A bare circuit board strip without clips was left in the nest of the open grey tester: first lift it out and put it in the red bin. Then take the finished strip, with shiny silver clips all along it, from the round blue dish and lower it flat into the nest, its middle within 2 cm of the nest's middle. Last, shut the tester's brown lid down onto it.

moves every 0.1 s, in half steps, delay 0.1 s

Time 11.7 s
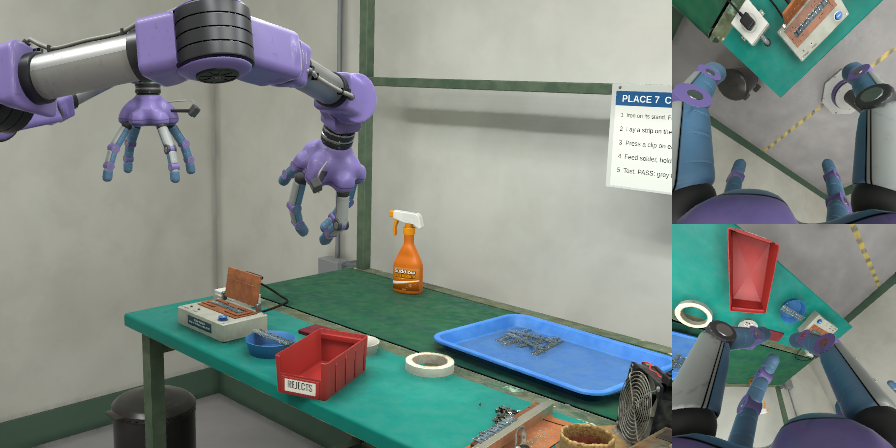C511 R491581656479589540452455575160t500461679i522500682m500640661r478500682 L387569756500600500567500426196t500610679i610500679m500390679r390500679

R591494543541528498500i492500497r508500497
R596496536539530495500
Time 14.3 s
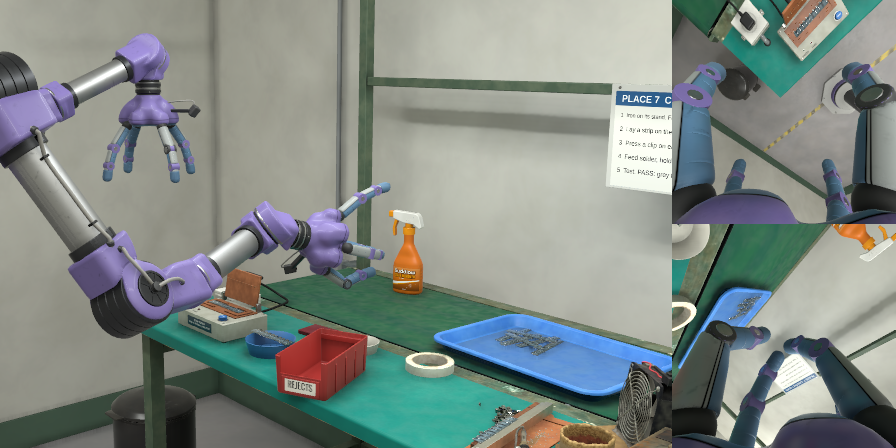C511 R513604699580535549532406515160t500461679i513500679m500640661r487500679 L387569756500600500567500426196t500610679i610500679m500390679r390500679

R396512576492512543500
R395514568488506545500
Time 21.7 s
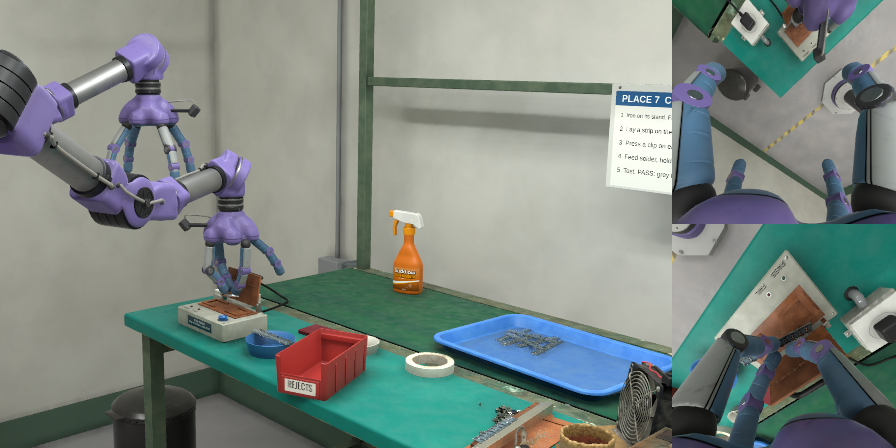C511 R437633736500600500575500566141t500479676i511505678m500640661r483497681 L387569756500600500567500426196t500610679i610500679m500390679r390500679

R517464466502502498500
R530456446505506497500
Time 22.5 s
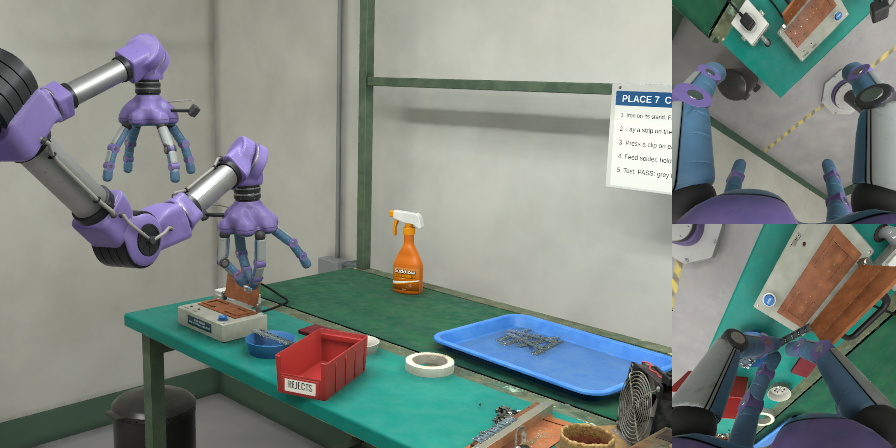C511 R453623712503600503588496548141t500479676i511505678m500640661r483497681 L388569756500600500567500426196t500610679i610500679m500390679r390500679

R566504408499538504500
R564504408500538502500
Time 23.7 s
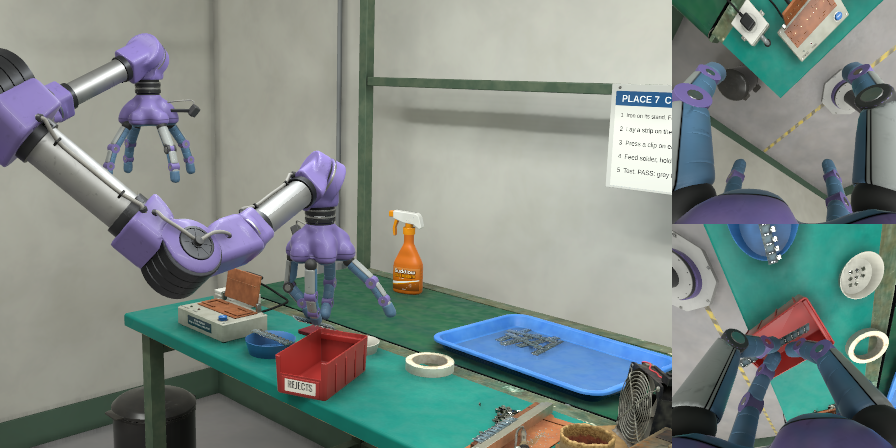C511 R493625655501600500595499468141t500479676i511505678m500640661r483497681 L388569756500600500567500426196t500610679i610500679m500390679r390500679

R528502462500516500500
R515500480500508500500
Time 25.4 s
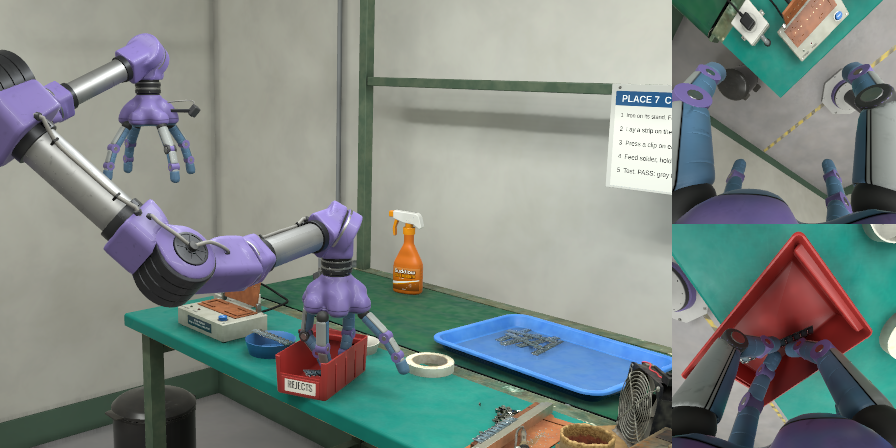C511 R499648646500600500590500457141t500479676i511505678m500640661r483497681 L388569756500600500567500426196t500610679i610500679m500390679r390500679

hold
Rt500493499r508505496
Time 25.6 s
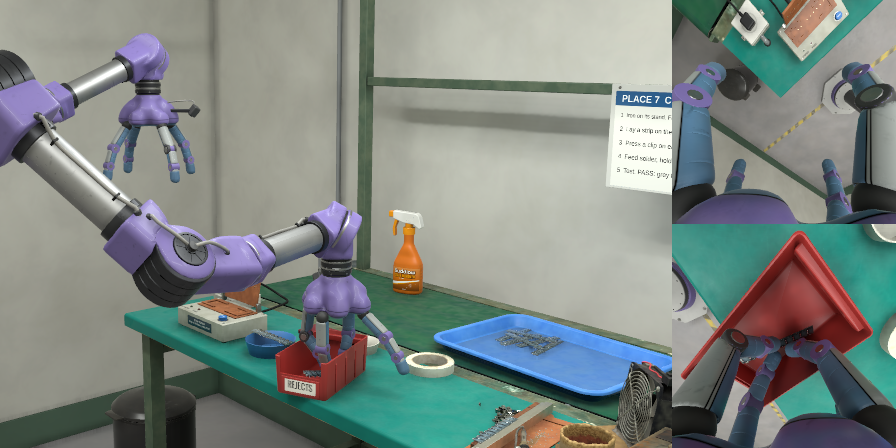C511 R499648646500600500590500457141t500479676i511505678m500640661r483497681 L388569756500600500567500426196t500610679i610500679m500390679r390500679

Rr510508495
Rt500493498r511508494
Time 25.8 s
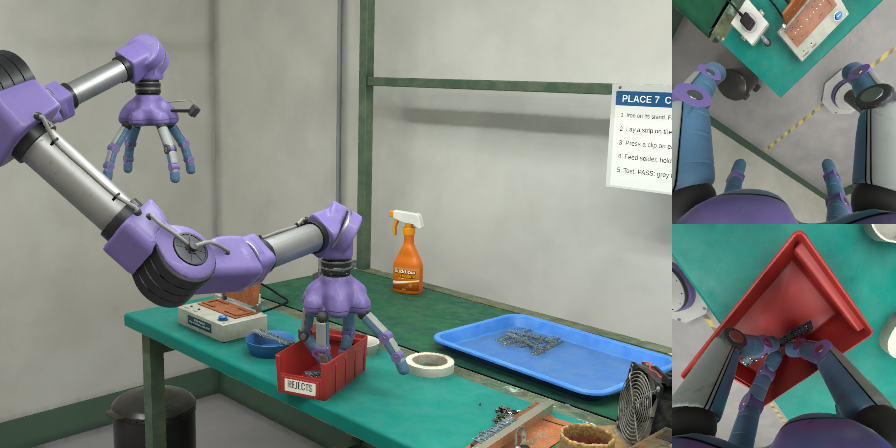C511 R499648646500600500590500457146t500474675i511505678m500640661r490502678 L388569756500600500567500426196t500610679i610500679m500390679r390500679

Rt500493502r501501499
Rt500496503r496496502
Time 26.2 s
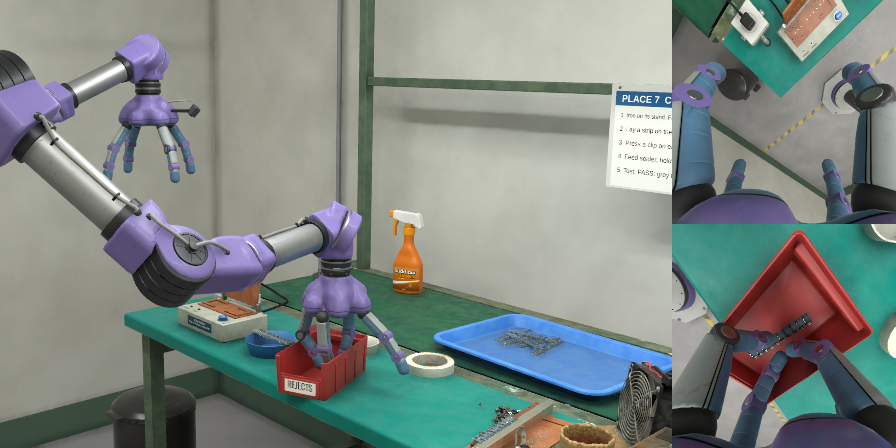C511 R499648646500600500590500457152t500468677i511505678m500640661r490502678 L387569756500600500567500426196t500610679i610500679m500390679r390500679

Rr498499501
Rt500499501
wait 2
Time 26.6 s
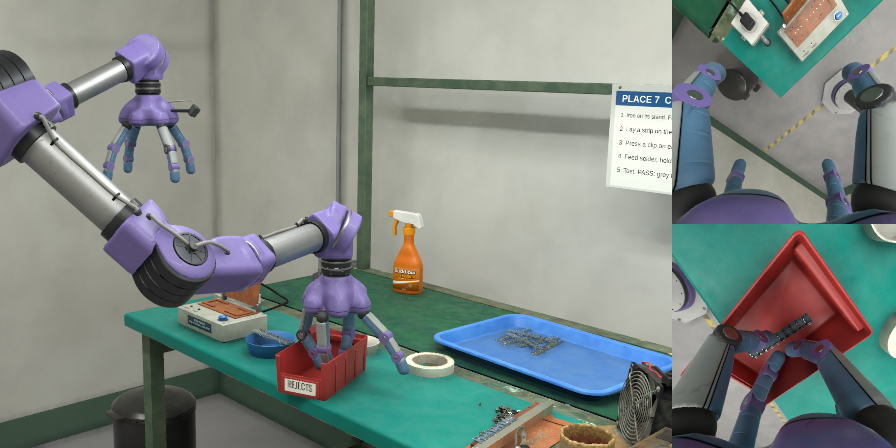C511 R499648646500600500590500457153t500468679i511505678m500640661r488500679 L387569756500600500567500426196t500610679i610500679m500390679r390500679

R500478500
R498452500
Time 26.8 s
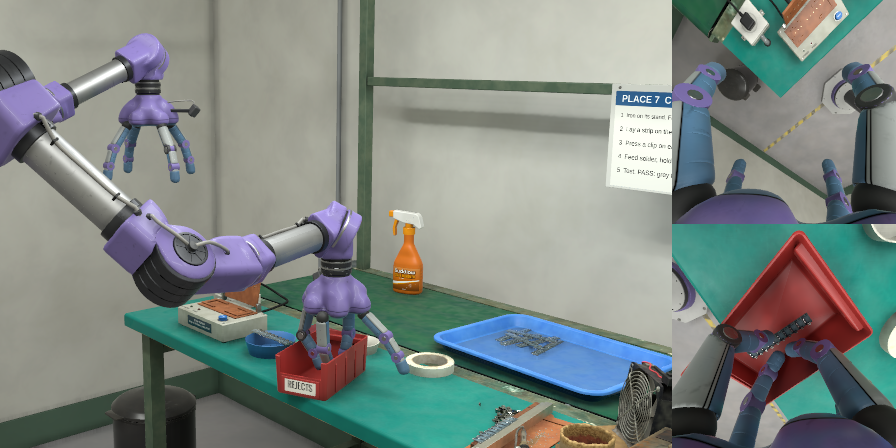C511 R499647646500600500590500457153t500468679i511505678m500640661r488500679 L387569756500600500567500426196t500610679i610500679m500390679r390500679

R498426500
R498414502500498500500
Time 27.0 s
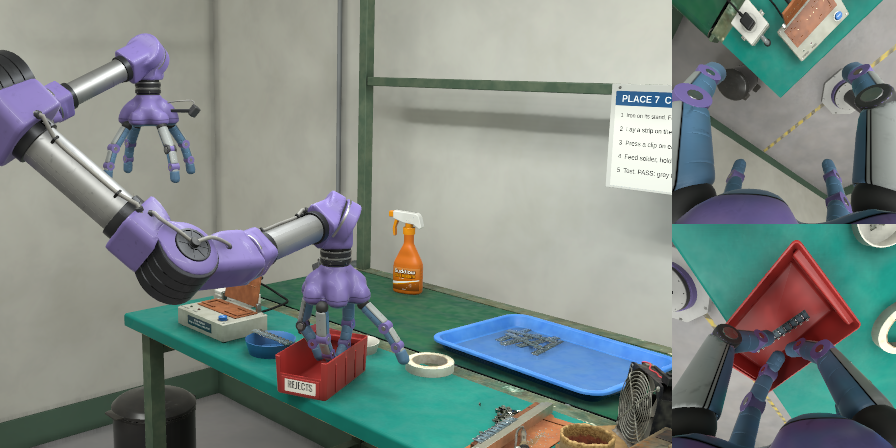C511 R498641646501600500590500457153t500468679i511505678m500640661r488500679 L387569756500600500567500426196t500610679i610500679m500390679r390500679

R490420515500488500500
R478438527500476500500
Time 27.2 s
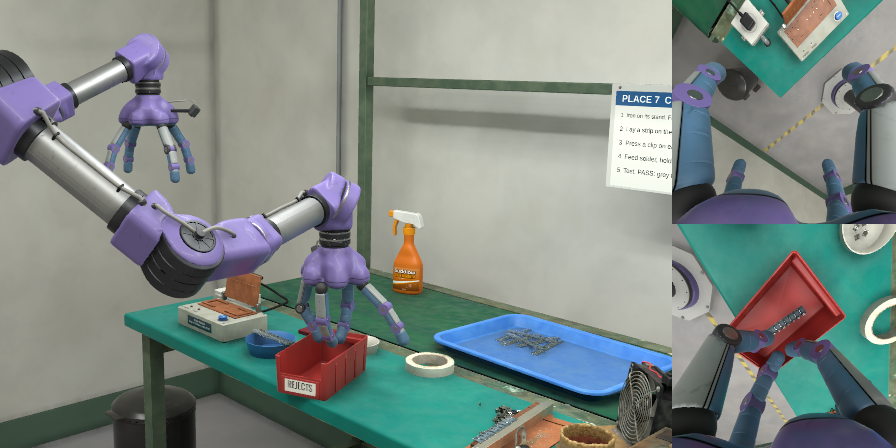C511 R498632646501600501591499458153t500468679i511505678m500640661r488500679 L388569756500600500567500426196t500610679i610500679m500390679r390500679

R469464536498468500500
R464486541498466498500
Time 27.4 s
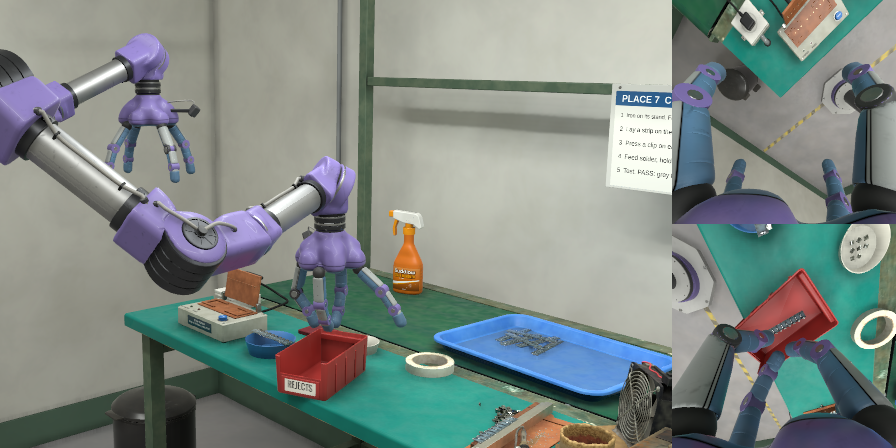C511 R495626649502600501595499468153t500468679i511505678m500640661r488500679 L387569756500600500567500426196t500610679i610500679m500390679r390500679

R464498543500464498500
R464500543500464498500
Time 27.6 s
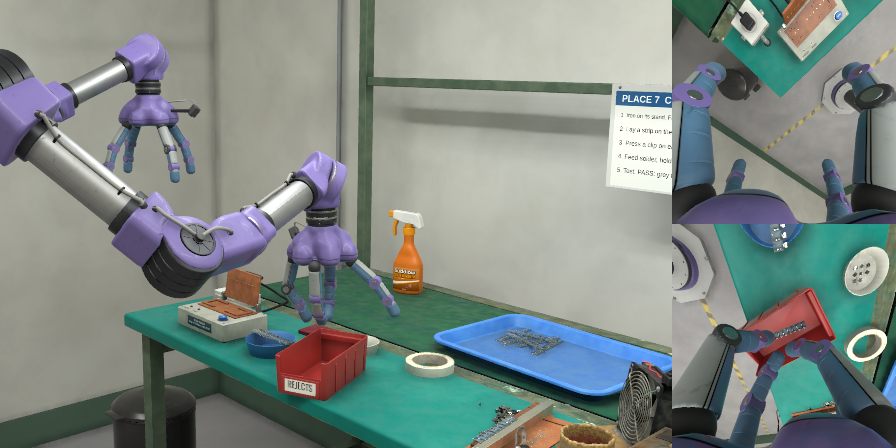C511 R491625654503600501598498480153t500468679i511505678m500640661r488500679 L387569756500600500567500426196t500610679i610500679m500390679r390500679

R464498541500464498500
R464498541500464498500
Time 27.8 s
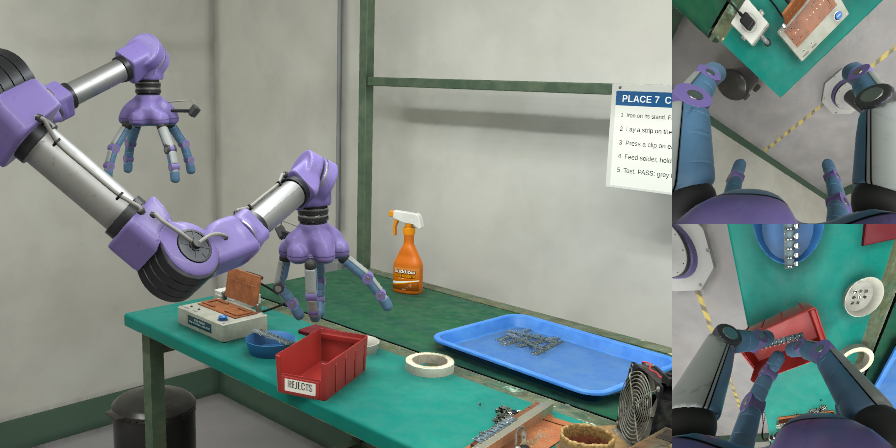C511 R488625658503600501600497494153t500468679i511505678m500640661r488500679 L388569756500600500567500426196t500610679i610500679m500390679r390500679

R464498541500464498500
R464498541501464496500
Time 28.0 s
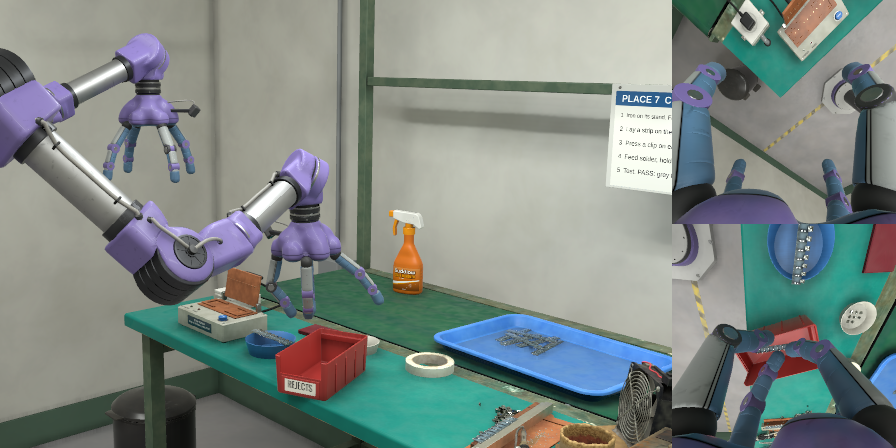C511 R484625663504600502600496507153t500468679i511505678m500640661r488500679 L387569756500600500567500426196t500610679i610500679m500390679r390500679

R464498541499464496500
R464498541498466498500
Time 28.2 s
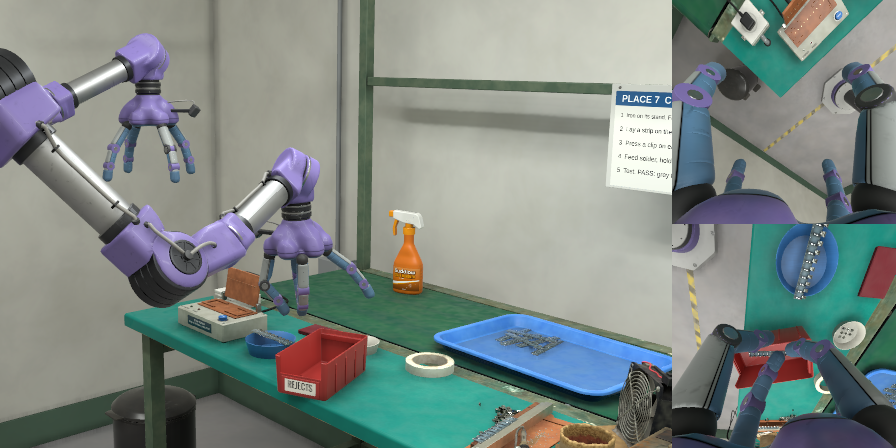C511 R479624668505600503597494524153t500468679i511505678m500640661r488500679 L387569756500600500567500426196t500610679i610500679m500390679r390500679

R464498543500466498500
R464500541501464496500
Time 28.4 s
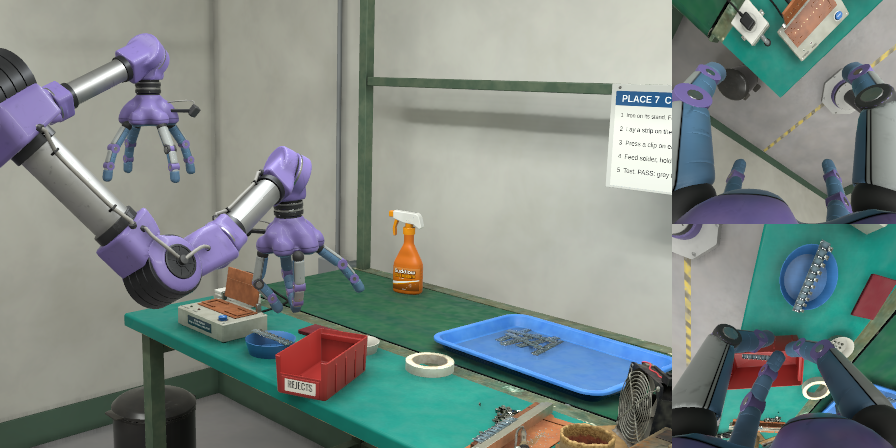C511 R476624672505600503594494533153t500468679i511505678m500640661r488500679 L387569756500600500567500426196t500610679i610500679m500390679r390500679

R464500541501464496500
R464498541500464498500
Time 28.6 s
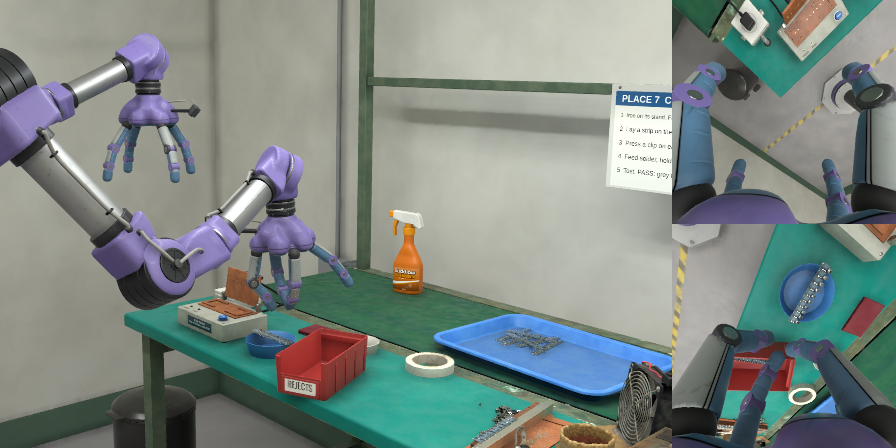C511 R472624676506600504589493546153t500468679i511505678m500640661r488500679 L388569756500600500567500426196t500610679i610500679m500390679r390500679

R469498534500470498500
R476498527500476498500
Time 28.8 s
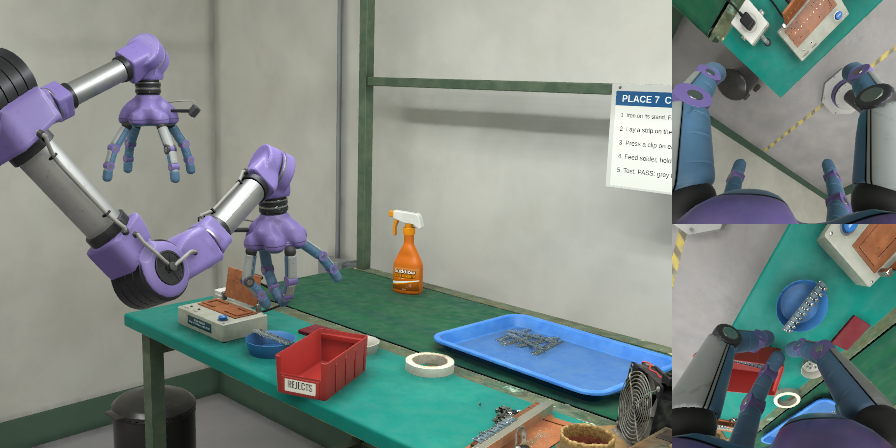C511 R469624681506600505582492557153t500468679i511505678m500640661r488500679 L387569756500600500567500426196t500610679i610500679m500390679r390500679

R483500520500482498500
R488500514500488500500
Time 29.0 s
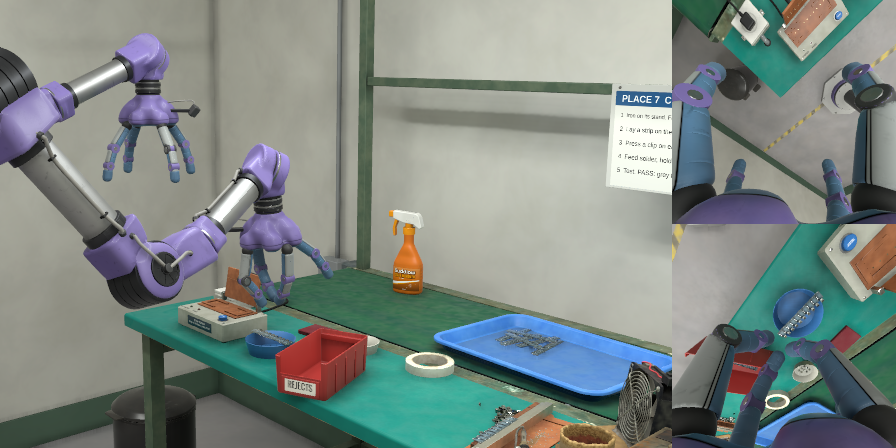C511 R466624683507600505577491563153t500468679i511505678m500640661r488500679 L388569756500600500567500426196t500610679i610500679m500390679r390500679

hold
hold
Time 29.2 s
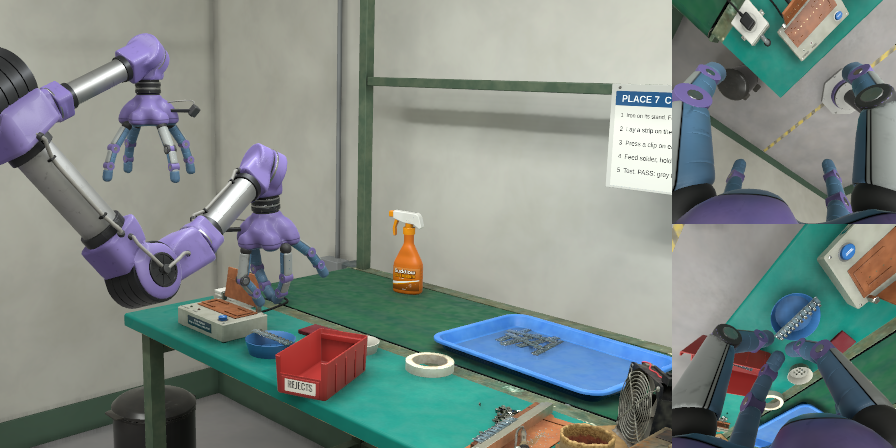C511 R465624684506600506575491566153t500468679i511505678m500640661r488500679 L387569756500600500567500426196t500610679i610500679m500390679r390500679

hold
R500500500
Rt500492499i501495501
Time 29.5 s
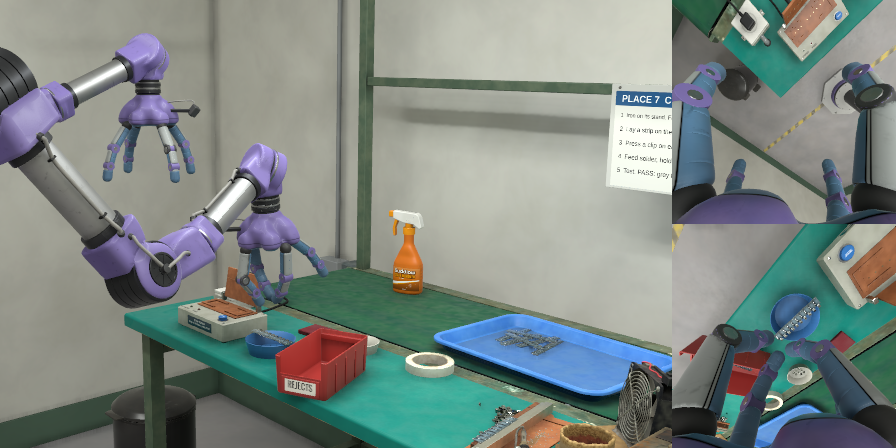C511 R465624684506600506575492566153t500468679i511505678m500640661r488500679 L388569756500600500567500426196t500610679i610500679m500390679r390500679

hold
Rt500490500
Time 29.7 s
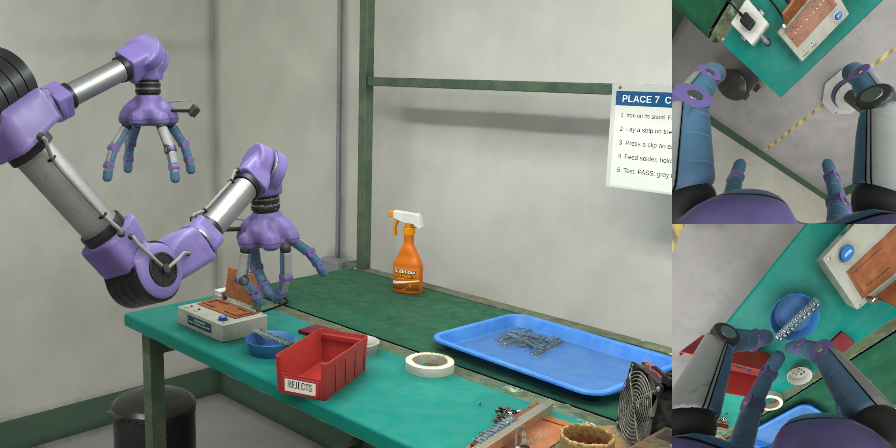C511 R465624684506600506575491566157t500463678i512502679m500640661r488500679 L388569756500600500567500426196t500610679i610500679m500390679r390500679

Rt500489501
hold
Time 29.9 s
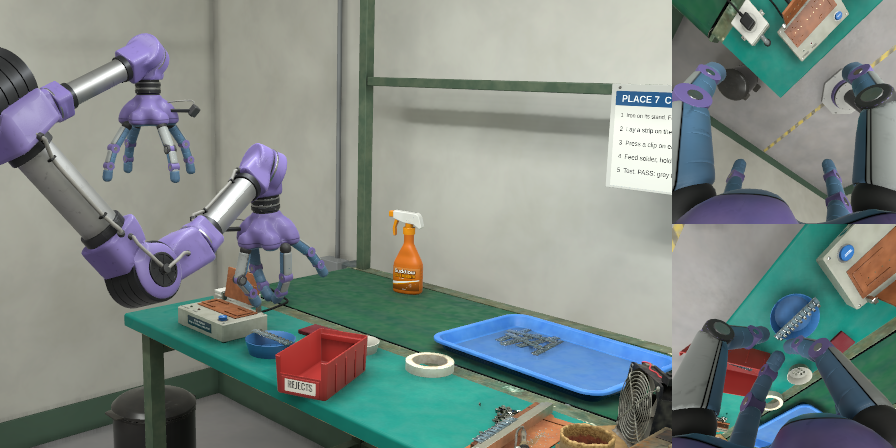C511 R465624684506600506575491566163t500457678i513500679m500640661r488500679 L388569756500600500567500426196t500610679i610500679m500390679r390500679

hold
hold
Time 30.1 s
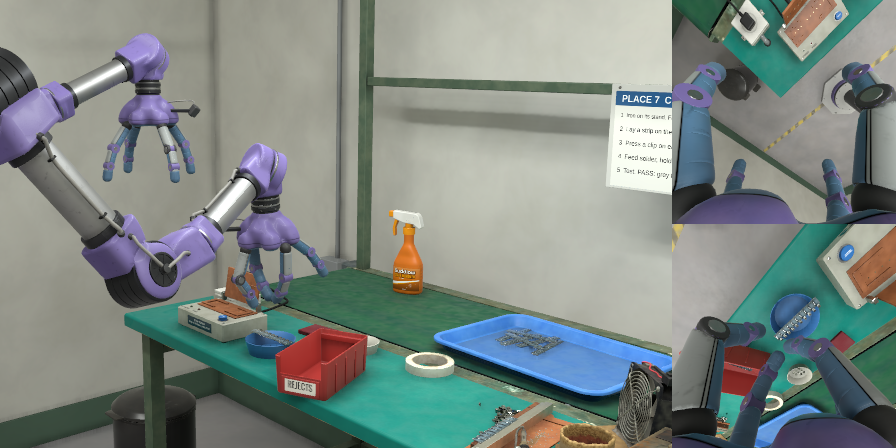C511 R465624684506600506575491566170t500451679i513500679m500640661r488500679 L387569756500600500567500426196t500610679i610500679m500390679r390500679

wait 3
R503508507
R506516517498500502500
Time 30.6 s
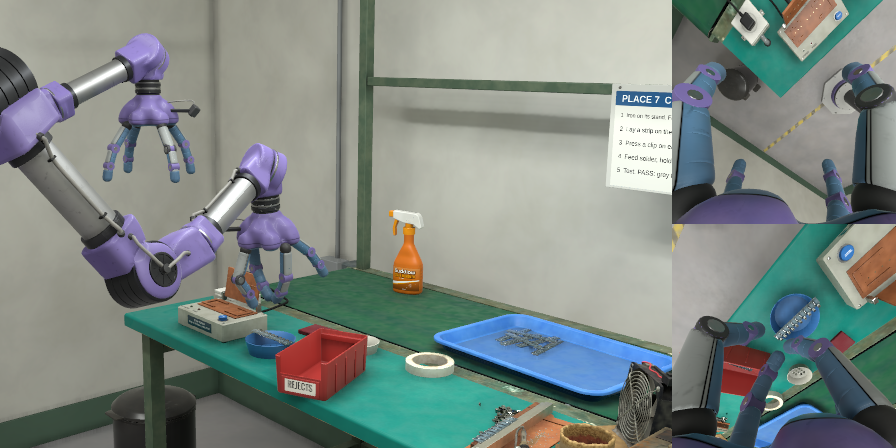C511 R465624684506600506575492566170t500451679i513500679m500640661r488500679 L387569756500600500567500426196t500610679i610500679m500390679r390500679

R506526527497500504500
R509534536495500505500
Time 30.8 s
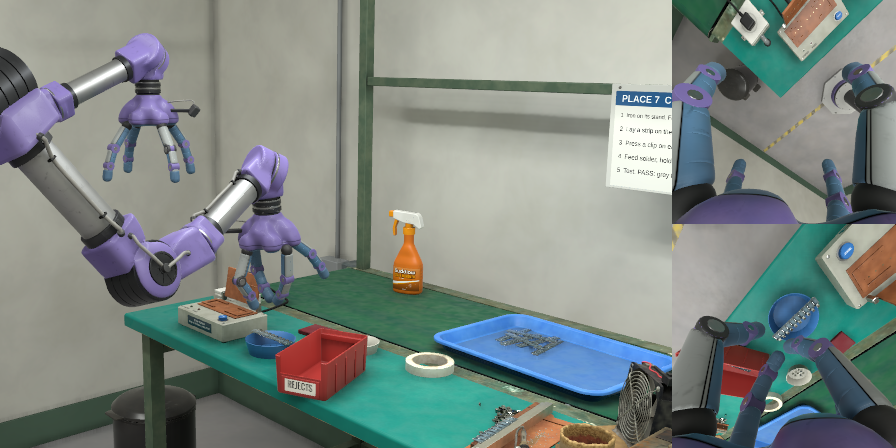C511 R466626687505600505575493566170t500451679i513500679m500640661r488500679 L388569756500600500567500426196t500610679i610500679m500390679r390500679

R512546542495498505500
R514556546495498505500
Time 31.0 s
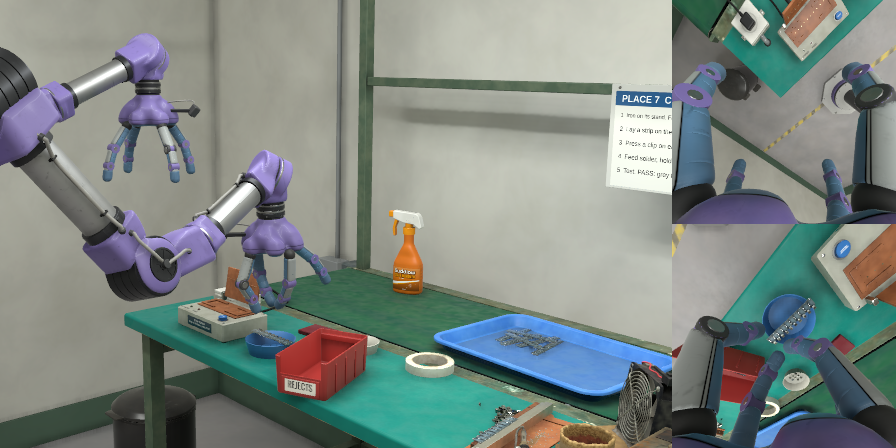C511 R467629689503600503575495566170t500451679i513500679m500640661r488500679 L387569756500600500567500426196t500610679i610500679m500390679r390500679

R509562534497500504500
R505560521
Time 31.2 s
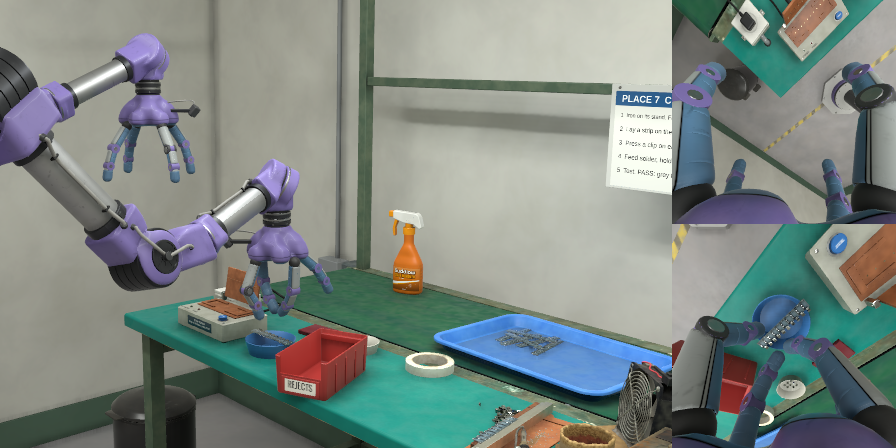C511 R468635694501600501575499567170t500451679i513500679m500640661r488500679 L387569756500600500567500426196t500610679i610500679m500390679r390500679

R503552508
R502542502
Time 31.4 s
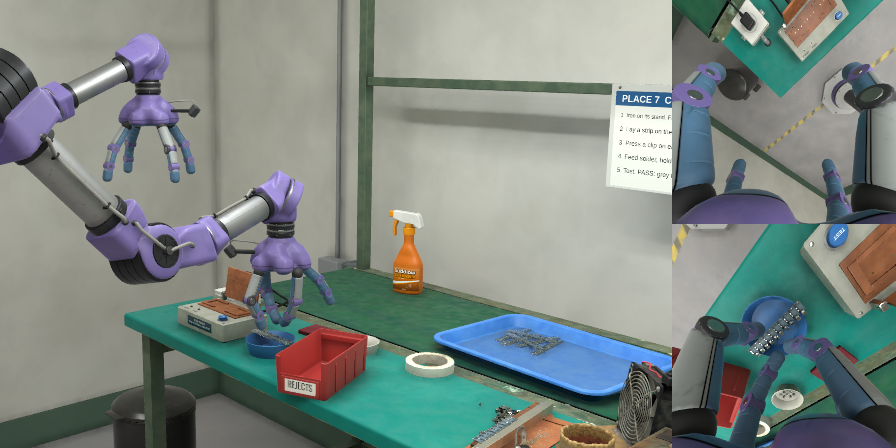C511 R469642697500600500575500566170t500451679i513500679m500640661r488500679 L388569756500600500567500426196t500610679i610500679m500390679r390500679

R500526500
R498512500
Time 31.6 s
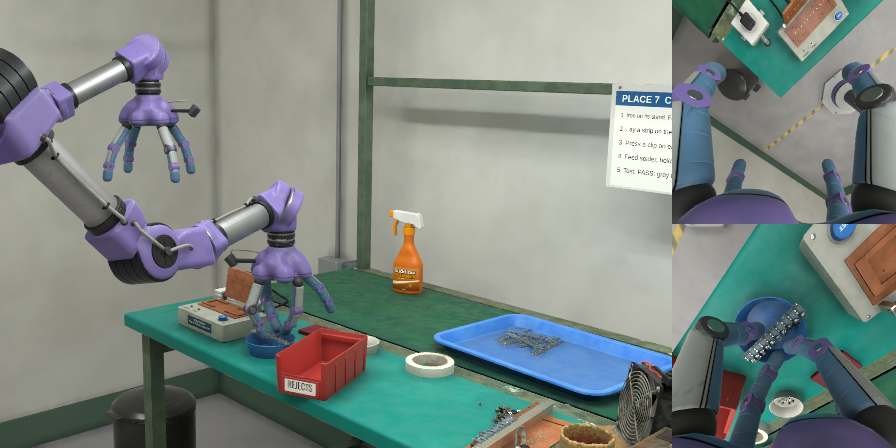C511 R469646697500600500575500566170t500451679i513500679m500640661r488500679 L388569756500600500567500426196t500610679i610500679m500390679r390500679

R500504500500500500500
R500502500
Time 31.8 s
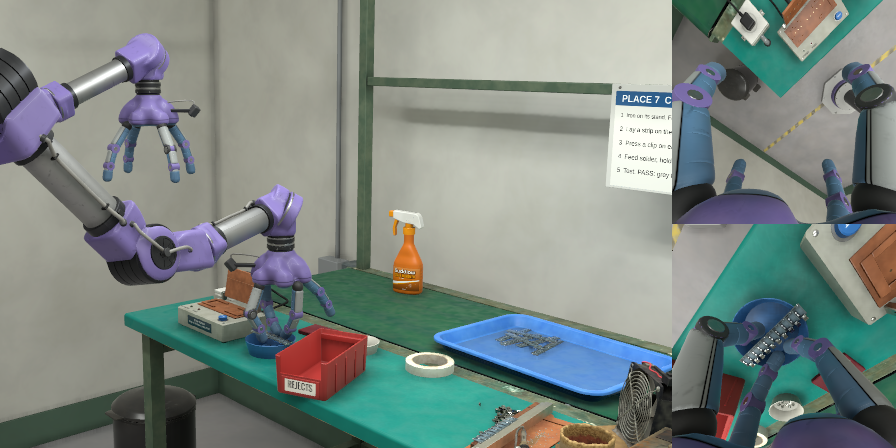C511 R469647697500600501575499566170t500451679i513500679m500640661r488500679 L388569756500600500567500426196t500610679i610500679m500390679r390500679

hold
hold
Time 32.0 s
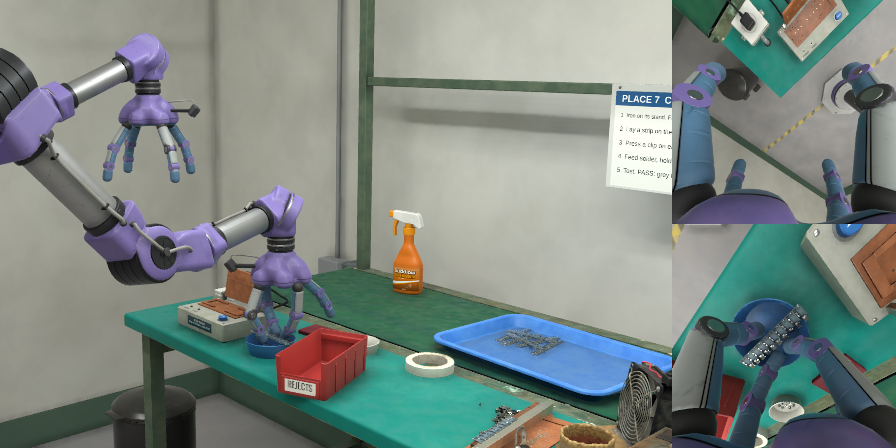C511 R469648697500600500575500566170t500451679i513500679m500640661r488500679 L388569756500600500567500426196t500610679i610500679m500390679r390500679

Rt500509500
hold
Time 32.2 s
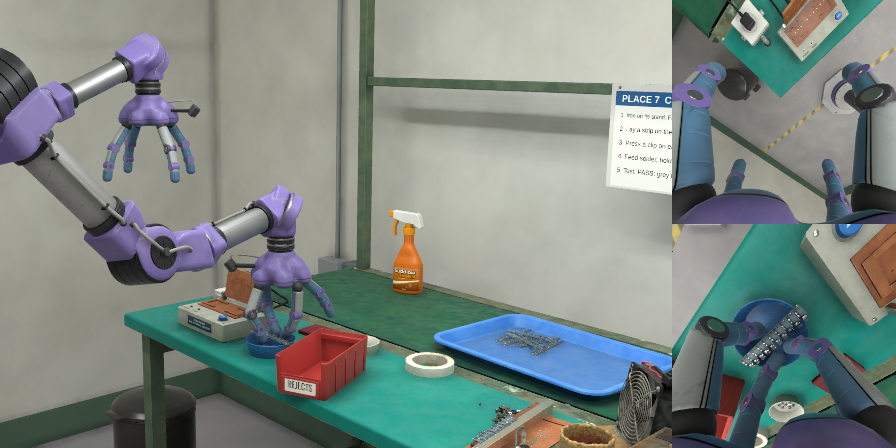C511 R469648697500600500575500566169t500451679i513500679m500640661r488500679 L387569756500600500567500426196t500610679i610500679m500390679r390500679

hold
Rt500503500
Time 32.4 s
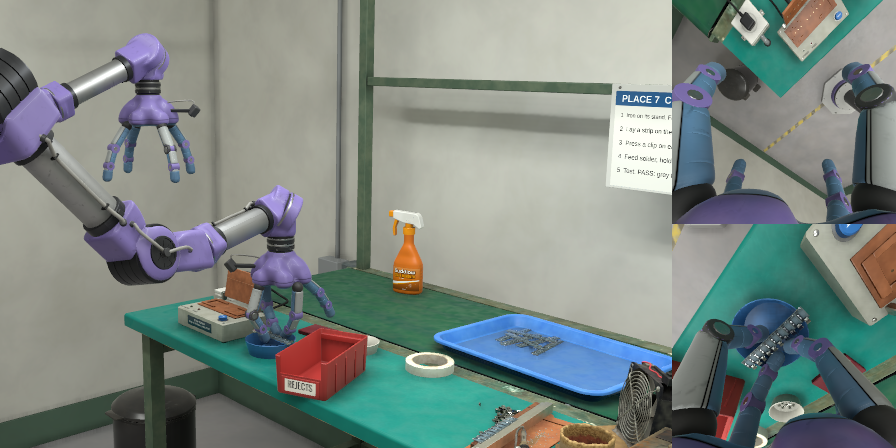C511 R469648697500600500575500566162t500458679i513500679m500640661r488500679 L387569756500600500567500426196t500610679i610500679m500390679r390500679

Rt500504499
Rt500505499
Rt500505498i499499499r499499500
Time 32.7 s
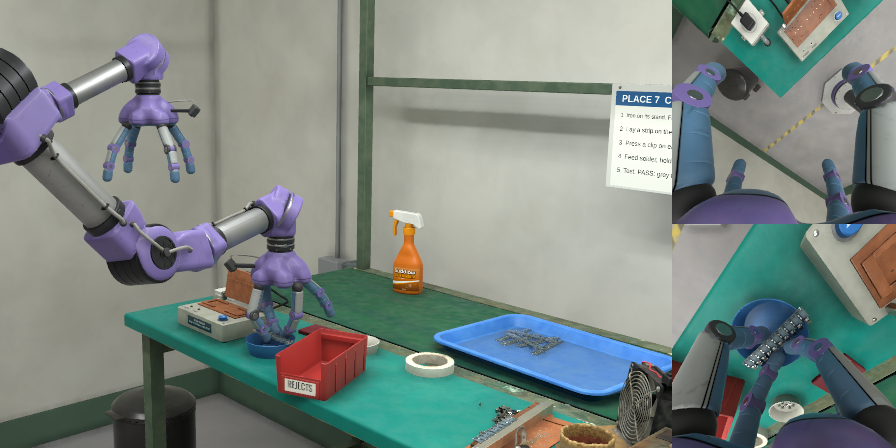C511 R469648697500600500575500566161t500460679i513501679m500640661r488501679 L387569756500600500567500426196t500610679i610500679m500390679r390500679

Rt500505498i499498499r499498500
Ri499497499r499497500
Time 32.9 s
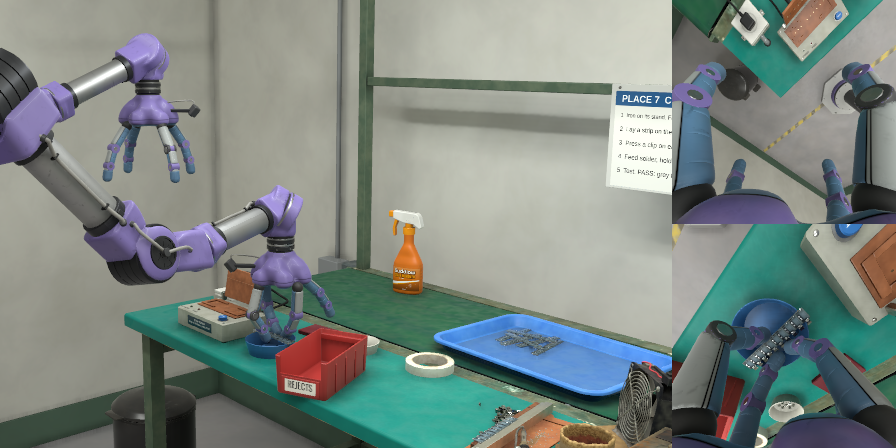C511 R469648697500600500575500566159t500461679i512501679m500640661r488501679 L387569756500600500567500426196t500610679i610500679m500390679r390500679

Rt500503498i499496500r500496501
Rt500502498i500495501r500495501
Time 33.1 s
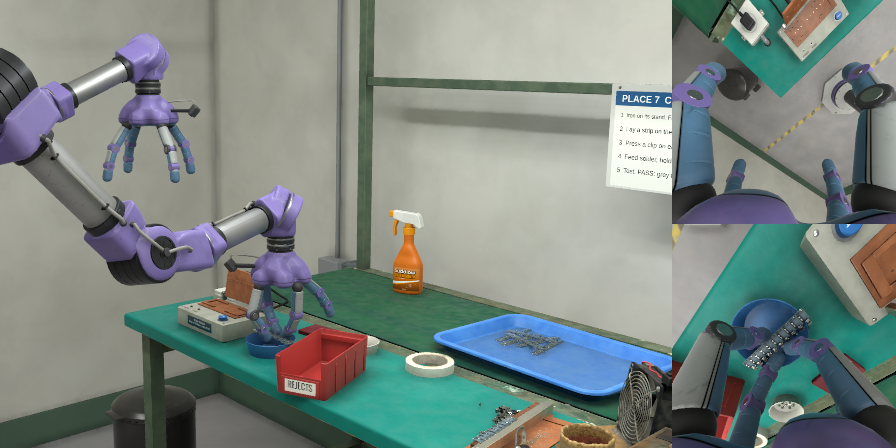C511 R469648697500600500575500566159t500461679i512501678m500640661r487501679 L387569756500600500567500426196t500610679i610500679m500390679r390500679

hold
hold
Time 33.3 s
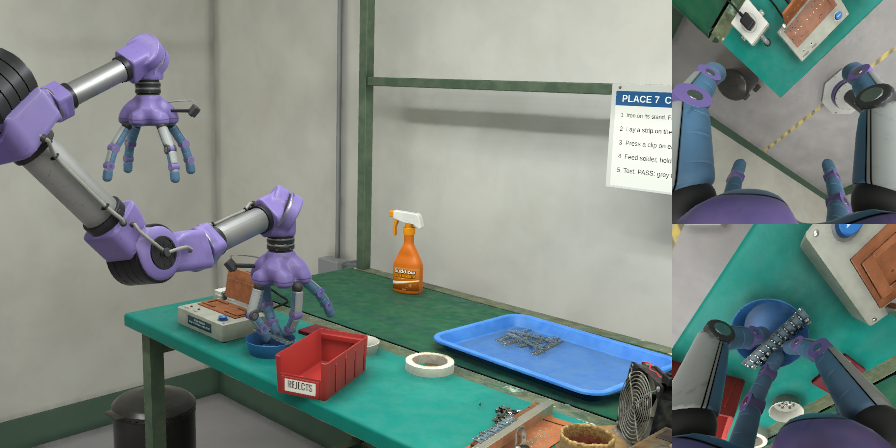C511 R469648697500600500575500566161t500459678i512499679m500640661r487499680 L387569756500600500567500426196t500610679i610500679m500390679r390500679

R500498500
R500494500
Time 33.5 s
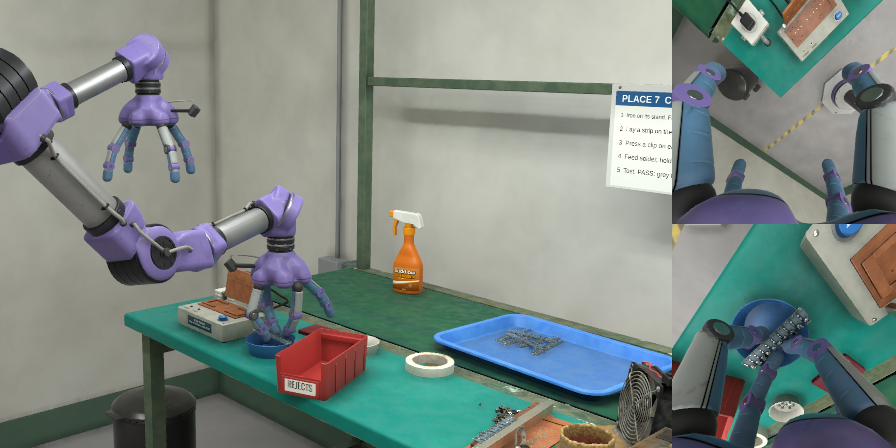C511 R469648697500600500575500566161t500459678i512499679m500640661r487499680 L387569756500600500567500426196t500610679i610500679m500390679r390500679

R500486500
R500480500
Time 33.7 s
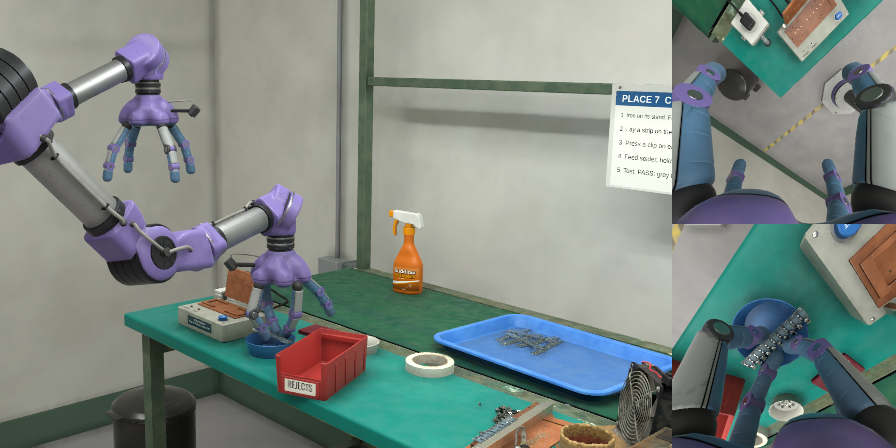C511 R469647697500600500575500566162t500459678i512499679m500640661r487498680 L388569756500600500567500426196t500610679i610500679m500390679r390500679

R500472500
R500466500
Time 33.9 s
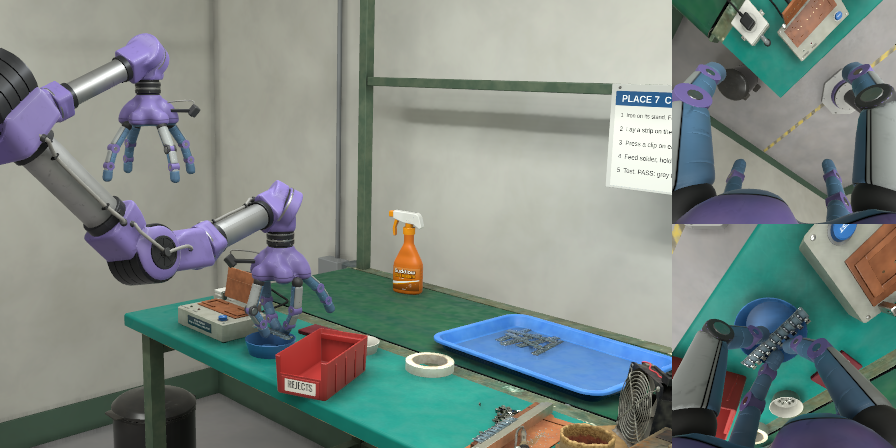C511 R469644697500600500575499566162t500459678i512499679m500640661r487498680 L388569756500600500567500426196t500610679i610500679m500390679r390500679

R500462500
R500464500
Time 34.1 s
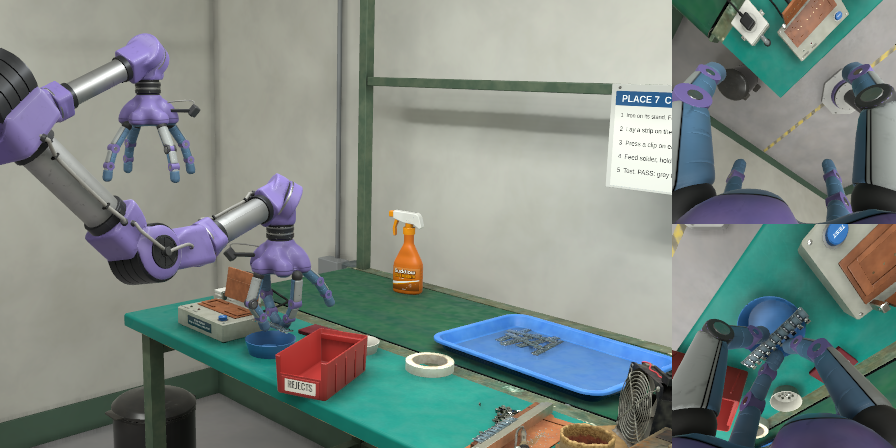C511 R469641697500600501575499566162t500459678i512499679m500640661r487498680 L387569756500600500567500426196t500610679i610500679m500390679r390500679

R502476500
hold
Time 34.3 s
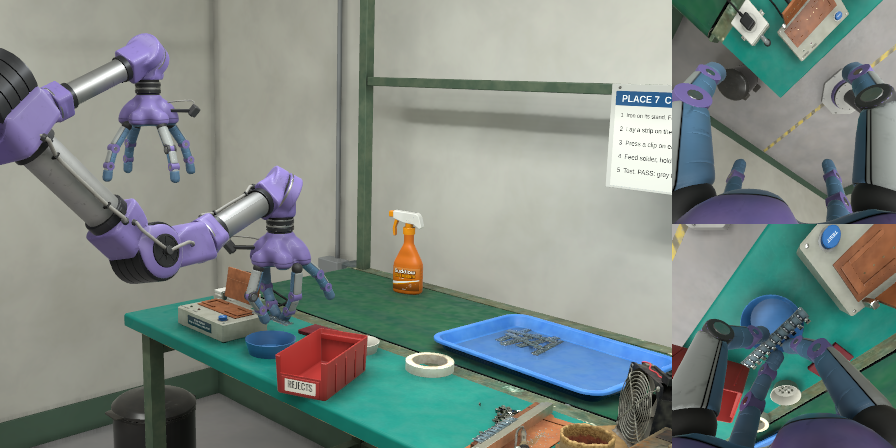C511 R469637697500600501575499566162t500459678i512499679m500640661r487498680 L387569756500600500567500426196t500610679i610500679m500390679r390500679

R500500498
hold
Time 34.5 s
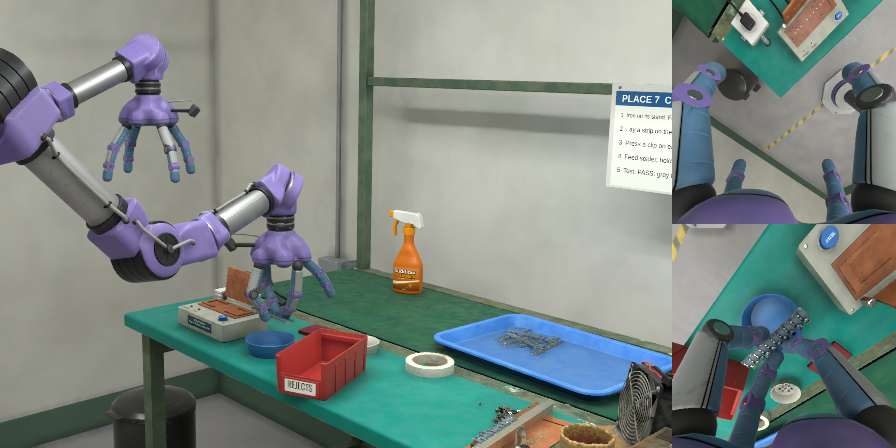C511 R469636697500600500575500566162t500459678i512499679m500640661r487498680 L388569756500600500567500426196t500610679i610500679m500390679r390500679

hold
R490484511
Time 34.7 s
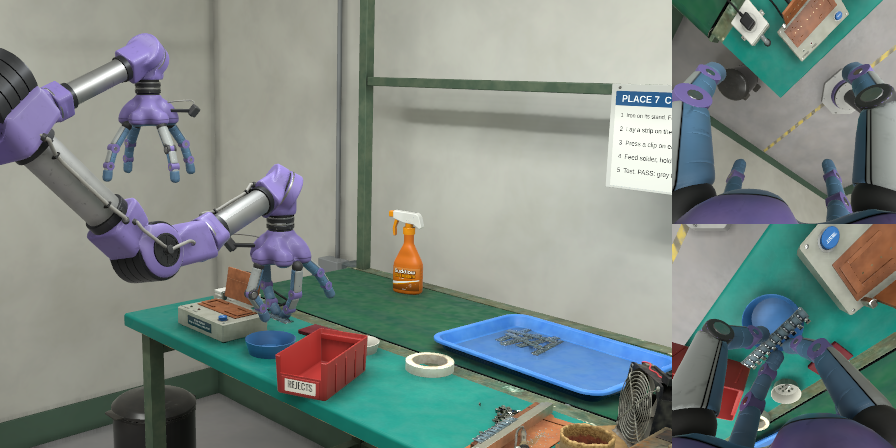C511 R469636697500600500575500566162t500459678i512499679m500640661r487498680 L387569756500600500567500426196t500610679i610500679m500390679r390500679

R480470523
R465466546
